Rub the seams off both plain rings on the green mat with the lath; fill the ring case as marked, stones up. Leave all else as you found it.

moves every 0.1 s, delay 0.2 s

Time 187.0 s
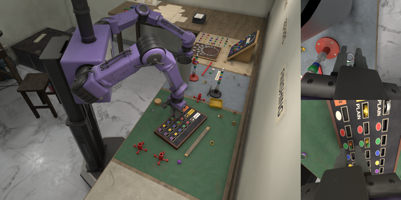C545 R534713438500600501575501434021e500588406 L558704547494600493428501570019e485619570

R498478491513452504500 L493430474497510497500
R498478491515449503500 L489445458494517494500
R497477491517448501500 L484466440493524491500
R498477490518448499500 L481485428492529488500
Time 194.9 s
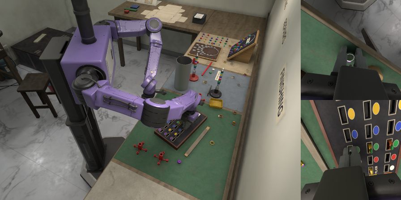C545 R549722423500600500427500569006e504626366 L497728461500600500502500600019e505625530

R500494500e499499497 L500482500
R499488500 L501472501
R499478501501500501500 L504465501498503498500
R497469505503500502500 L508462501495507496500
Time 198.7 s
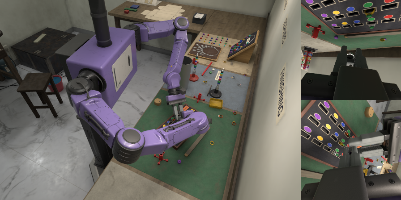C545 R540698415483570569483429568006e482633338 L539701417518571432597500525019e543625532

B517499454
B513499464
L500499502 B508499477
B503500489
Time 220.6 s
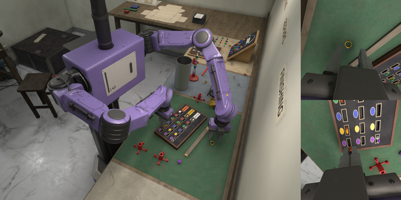C545 R516708417503600501575499434006e472624350 L581714398498600500401498515037e562610464

R499514500500501501500 L500516500
R500510500 L500510500
R500505500
hold
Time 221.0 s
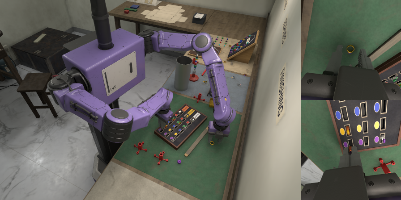C545 R515713417500600500573500432006e473625352 L582720398500600501402500519037e561614462

hold
hold
R500501500 L500500500500501500492
R500502500
R500506500 L500503500
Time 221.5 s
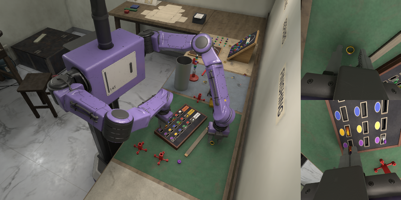C545 R515714417500600500573500431006e473626352 L582720398500600500402500519037e561615461

R499510500e499509499 L499507500499500500500
R499515500 L499513500
R500517500 L499517500
R500516500 L500518500
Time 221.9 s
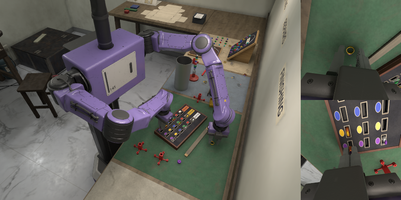C545 R515715417500600500573500432006e474627352 L582721398500600500402500520029e561615461

R500513500 L500516500
L500511500
R500504500
hold
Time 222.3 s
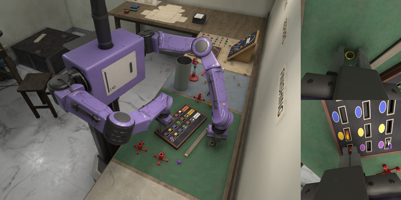C545 R515721417500600500573500431006e474631353 L582727398500600500402500520029e561619460

hold
hold
L500500500500500500470
hold
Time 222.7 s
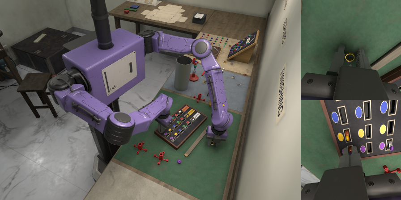C545 R515722417500600500573500432006e474631353 L582728398500600500402500520029e561620459

hold
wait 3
R500500500500500499515 L500497500
R500499500 L499493500
R500494500 L500482500
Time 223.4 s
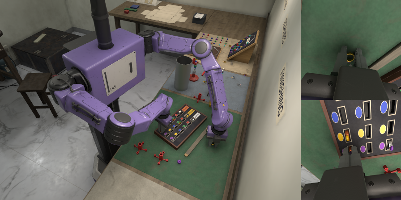C545 R515722417500600500573500432006e474631353 L582728398500600500402500520019e561620459

R499487500 L499472500
R500478500e497489495 L498464501500496502500
R501471500500498499500e496486494 L494464502500491504500e501478513
R505470499501494496500 L488470505499481508500e503483516
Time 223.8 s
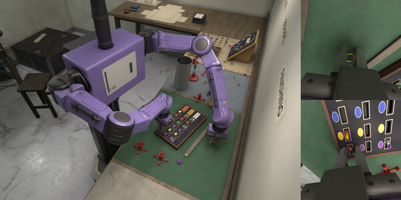C545 R515719417501600500573500432021e474630353 L582722398500600499402500519019e561616460

R509474498502489492500 L482478507499471512500e503486518
R516478495502483487500 L476484509500461516500e504490518
R521481494502477482500 L472488511503454519500
R525482493501473478500 L470489512505451522500
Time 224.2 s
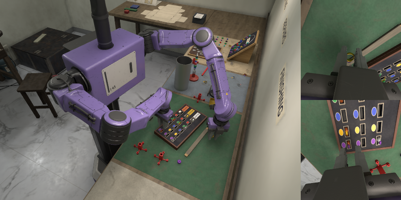C545 R517710417506600502578496437021e472626350 L578713399491600497400491496019e562610465

R526483492499471476500e481505481 L470490512508451523500
R527482492497471475500e481507482 L470489512510451524500
R527481492495472474500e480507482 L470489512513452524500
R527481492494473474500e480507483 L470489512516453525500
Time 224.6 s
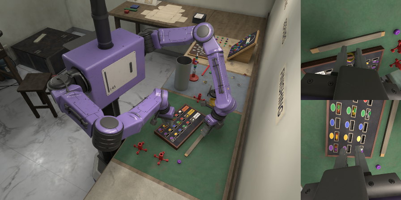C545 R525704414529595508590476463021e466626344 L568709403470595492422471444019e563607471

R526480492492474473500e481506485 L470488512518455526500
R525481492491475474500e482505486 L470488512521456526500
R523483493490478475500e484505488 L471488512523458526500
R520487494491483480500e489505492 L474489511522464524500
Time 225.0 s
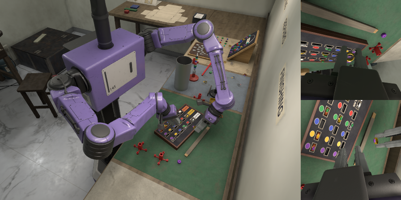C545 R534698412553584514585448494021e460628339 L558705407450586487472470409019e563605475

R517493497493488485500e493507495 L478490509520470521500
R515502500496493491500 L484494506515480515500
R515508502 L491496504509488510500
R514512503 L495498502505494505500
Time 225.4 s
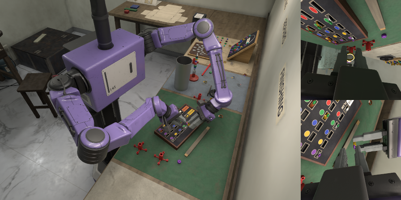C545 R541694410567572518571431516021e456630336 L550702411435574483517493402019e564604478

R511511503
R507507502
hold
R501501500
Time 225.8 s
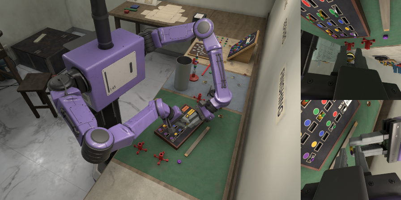C545 R545697411568571518569429518021e458632338 L548701412432571482525500403019e564604478

R500500500500500500480
hold
hold
hold
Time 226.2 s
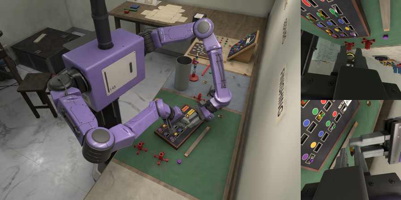C545 R546698411568571518568429517006e459633338 L548701412432571483525500403019e564604478

hold
hold
L501500500500500500518
hold
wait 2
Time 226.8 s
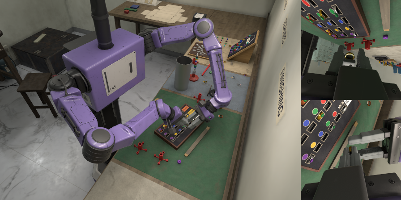C545 R546698411568571518569429517006e459633338 L548701411432571482525500403037e564604478

R498497500 L502500501
R494494499 L508500503
R490492498501501501500 L515500506499501499500
R488493497502503504500 L522502509499502496500
R486498498504508510500 L532505516498505490500
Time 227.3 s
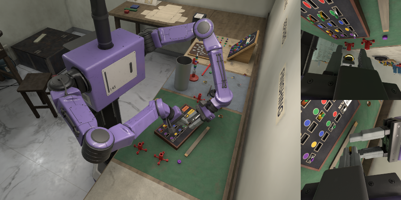C545 R544697411568571518569429518006e458633338 L550701412432571482525500403037e564605478

R483505499508515518500 L544509525498508483500
R480513500510522525500e511492508 L558513535497512476500e499491515
R477518500511529531500e516493512 L569516543497516471500e498490517
R474520500510533534500 L577517549498519468500e498491517
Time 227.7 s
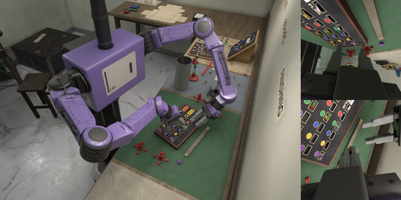C545 R540697410561578516578438505006e458630337 L561703418440579485519495402037e564604480

R472519501508536534500 L581517551500520466500e498491514
R472518501505538533500 L580516550502520467500e498493511
R473517501502538532500 L576514547504520468500e499496507
R476515501499533527500 L565513540504518473500
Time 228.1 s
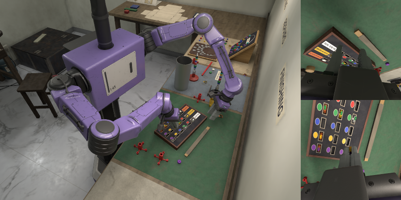C545 R531703410533594508590472467006e463627341 L586709433469595492495490401037e564601486

R481513501498526521500 L549513530504514480500
R488512500498517514500 L531516519503509487500
R493515499499510508500 L516521509
R497516499 L507520503
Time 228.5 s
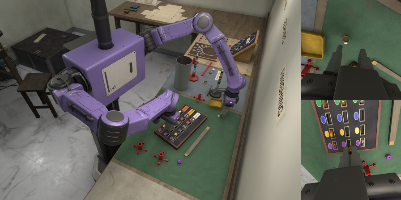C545 R524708410505600501577497436006e470624348 L606713446496600499474498403037e564601488

R498515500 L501517501
R500510500 L500510500
hold
hold
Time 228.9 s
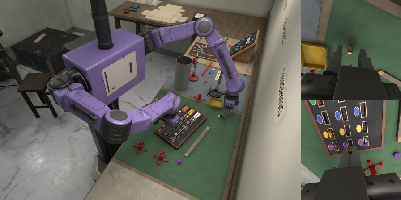C545 R523713410500600500573500431006e472626351 L609720447500600500472500404037e565605486

hold
R499501500 L500500500500500500492
R499503500 L500501500500499500500
R499507500 L499504500500498499500
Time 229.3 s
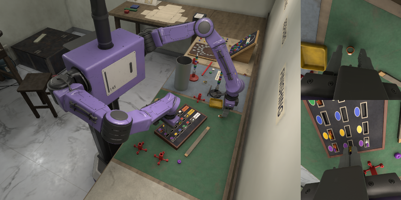C545 R523714410500600500573500431006e473626351 L609720447500600500472500404036e565605486

R500510500e501510502 L499508499
R500514500 L499513499
R500517499 L500517499500499500500
R500516500 L500518500
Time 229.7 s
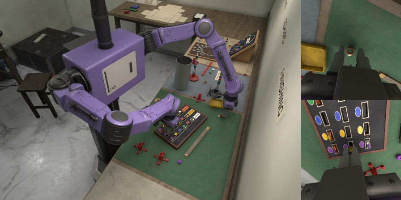C545 R523716410500600500573500431006e473628351 L609722447501600500474500404029e565606485

R500513500 L500516500
R500508500 L500510500
hold
hold
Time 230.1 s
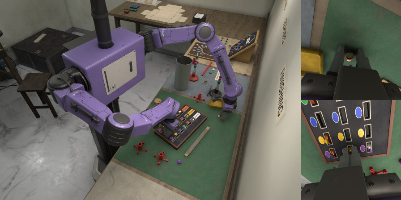C545 R523721410500600500573500431006e473631352 L609728447500600500474500403029e566609483

L499501500
hold
L500501500500500500470
L500500500
hold
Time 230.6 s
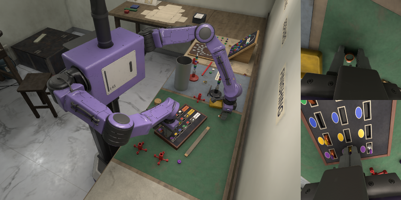C545 R523722410501600500573500431006e473631352 L609728447500600500474500403029e566610482

hold
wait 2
R499501500500499500515 L500497500
R499500500 L500493500
R500495500 L500482500
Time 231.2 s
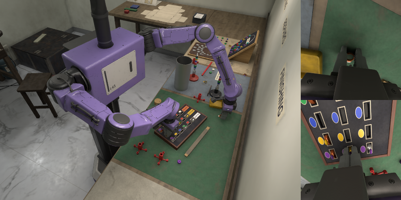C545 R523722410501600500573500431007e473631352 L609728447500600500474500403019e566610482

R500487500 L499472499
R500477500 L494464497500499502500
R501470500500498498500e498483496 L486463493499497505500
R505469500501492494500e493485490 L472468484498493510500
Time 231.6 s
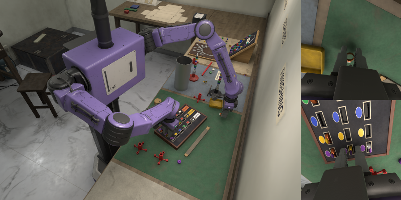C545 R523720410500600500573500432021e473630352 L609722447501600500474500403019e565607484

R510471500502485488500e488490485 L457476475497490516500
R516474499502475481500e483496480 L443482466497487521500
R521475498501467474500e478500476 L434484460497485525500
R524475499498462468500e475504475 L429485458498484527500e500502497
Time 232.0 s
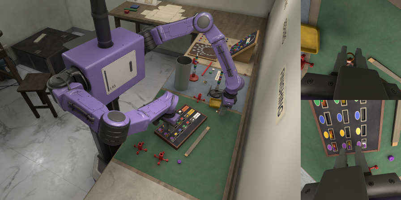C545 R525710410509600502580494440021e471625349 L599712442489599497483495402019e563599486

R526473499495460465500e473507476 L427485457499483528500e501504498
R526472500491461464500e474508478 L426485457500484529500e503508490
R525473500489464464500 L428485457501484529500
R522477500488471468500 L432485459501486528500
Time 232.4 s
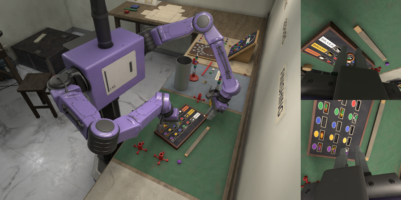C545 R533701410541591510590462478021e463626341 L576707428462592491503491400019e563599484

R518483500489478474500 L439486463502487525500
R516493501492486483500 L453489472502491520500
R515503503496492490500 L468493482502494514500
R515510503 L482496490
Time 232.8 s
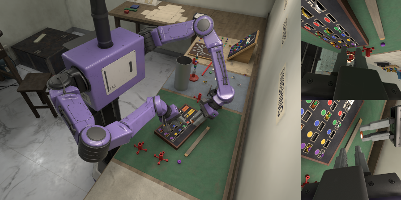C545 R540694410565574517573433513021e457628336 L554702415438577484521497402019e564602480

R513512504 L492499496500498504500
R510509502
hold
R502503501
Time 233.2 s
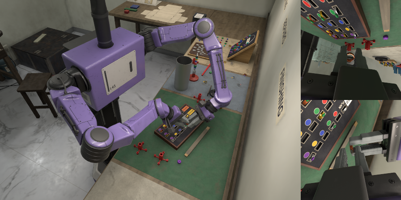C545 R545697411568571518568429518021e458631337 L548701412432571483525500403019e564604478

R500501500500500500480
hold
hold
R500500500
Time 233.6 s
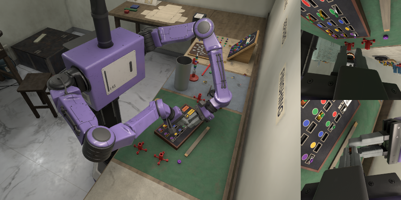C545 R546698411569570518568429518005e459632338 L548701412432571482525500403019e564604478

hold
hold
L500499500500500500518
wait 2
L500500500
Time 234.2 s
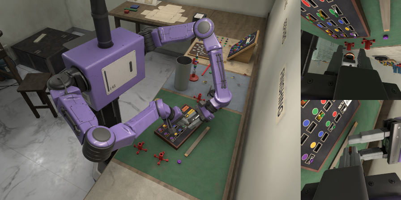C545 R546698411568571518568429518006e459632338 L548701412432571482525500403037e564604478

R497497499 L503500501
R493494498 L509500502
R490491496499500500500 L513500504499501499500
R487491495499499501500e491493493 L515501504497504497500
R485494490497498503500e489489491 L514502504491509494500
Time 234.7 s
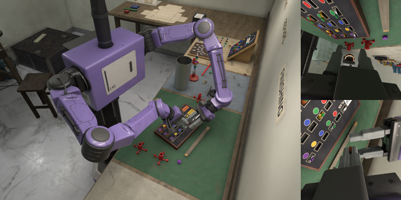C545 R544697411569571518568429518006e459631338 L550701412432571482525500403037e564604478

R481498484495496505500e487484490 L514504504485516490500
R477502477492494507500e484480488 L514505504479523487500
R473504472490492508500 L514506504475530483500
R471505469489490510500 L515506504472534481500e503504517
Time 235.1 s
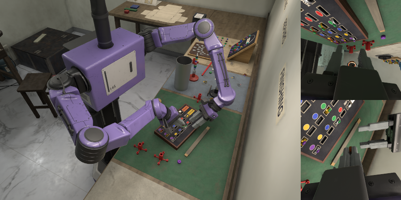C545 R539695407566574517570432523006e455628335 L554702413435574482513487402037e564605480

R469506467489490511500 L515507505472537480500e503507519
R469506467490489511500 L516507505473538480508
R469506467490489511500 L516507505474539479500
R469506467490489511500 L517507505475540479500
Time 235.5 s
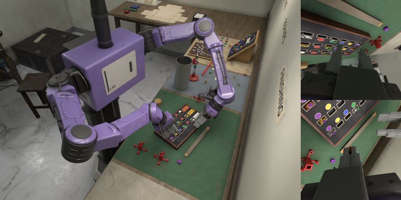C545 R529697397556582514573444538006e449620332 L559704415444581481470459414037e566607485

R468505467491489511500 L517507505477540479500
R468505467491488511500e476484494 L516507505479541479500
R468505467492488511500e475487494 L517506505480542479500
R468505467492488512500e477491495 L517506505481543479500
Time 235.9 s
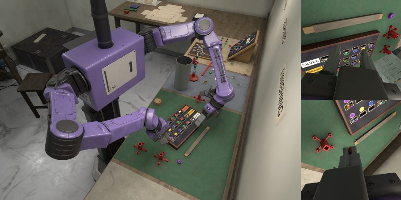C545 R519699386544589511574457553006e441612329 L565707416455587480428452451045e566609490

R468505467492488512500e477493495 L516506505483543479500
R468505467492488512500 L516507505485544479500
R468505467493487512500 L517506505486544479500e500508513
R468505466493487512500 L516506505488543480500e500509512
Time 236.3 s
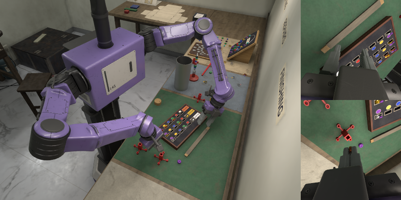C545 R508700375530595508570472566006e433608327 L571709418467592480406467502045e566611495

R468505466494487512500 L515505504490540482500
R468505466494487512500 L512506504493533485500
R468505467495488512500 L509508503495524489500
R470504469496488512500 L505513502497515493500
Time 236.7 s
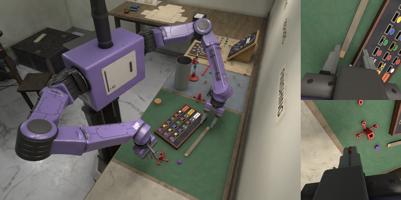C545 R498702364517598505562486577006e425607326 L576711419479596480414491550045e567614499

R473504472496489511500e486502498 L502519501
R480502478497492508500 L501520500
R487502486498495506500 L501517500
R493501492 L500510500
